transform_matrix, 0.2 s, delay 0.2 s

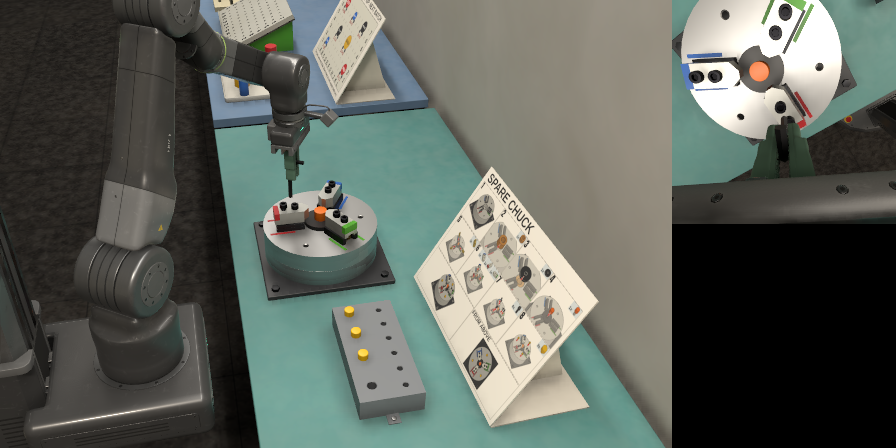R 391 344 230, 0 0 -100, -48 -88 0, 8. Base. Camera 195 -969 1051, 17 79 -59, 98 -22 0
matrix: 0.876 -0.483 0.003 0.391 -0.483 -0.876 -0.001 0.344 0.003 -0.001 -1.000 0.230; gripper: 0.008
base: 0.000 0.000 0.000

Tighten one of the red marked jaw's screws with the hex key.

matrix: 0.943 0.334 0.003 0.383 0.334 -0.943 0.001 0.347 0.003 0.000 -1.000 0.232; gripper: 0.000
